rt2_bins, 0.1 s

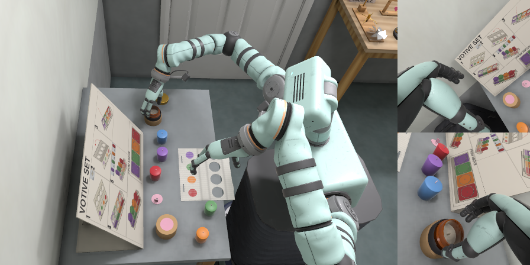R 540 -306 870, 2 0 -100, 65 76 1, 57, tips 13 4 105, 18 74 106, 3 74 106. L 434 129 1194, 0 0 -100, -100 0 0, 81, tips 13 10 103, 18 -89 104, 3 -90 105. Camera 610 512 1881, -18 -56 -81, -98 14 12

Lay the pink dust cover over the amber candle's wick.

0 128 128 134 128 128 128 70 128 128 128 128 128 128 128 128 128 128 128 128 128 128 128 0 128 128 128 128 128 128 128 128 128
